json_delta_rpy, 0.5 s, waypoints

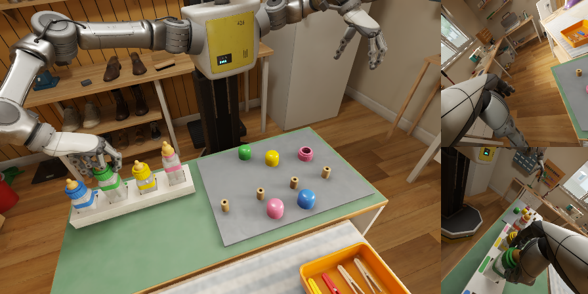R 498 -597 995, -1 0 -100, 14 99 0, 44, tips 13 19 134, 27 77 136, 8 81 136, -11 46 60. L 530 241 1096, 0 0 -100, -96 -29 0, 104, tips 9 10 133, 25 -112 135, 7 -113 135, -11 -113 131. Base. Camera 1024 -445 1413, -70 26 -66, 42 90 -9

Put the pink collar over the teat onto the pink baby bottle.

{"right": {"position": {"x": 4.2, "y": 9.1, "z": 50.0}, "rotation": {"roll": 0.1, "pitch": -0.1, "yaw": 13.6}, "grip": 0.56, "thumb": {"thumb_x": -1.3, "thumb_y": -5.9, "thumb_z": 0.0}, "index": {"index_x": -1.0, "index_y": 10.7, "index_z": 0.1}, "middle": {"middle_x": -1.0, "middle_y": 7.0, "middle_z": -1.0}, "ring": {"ring_x": 0.1, "ring_y": -2.3, "ring_z": 9.1}}, "left": {"position": {"x": -0.4, "y": 0.2, "z": 0.2}, "rotation": {"roll": -0.1, "pitch": 0.0, "yaw": 0.0}}, "base": {"forward": -0.1, "left": 0.1, "turn_left": 0.0}}
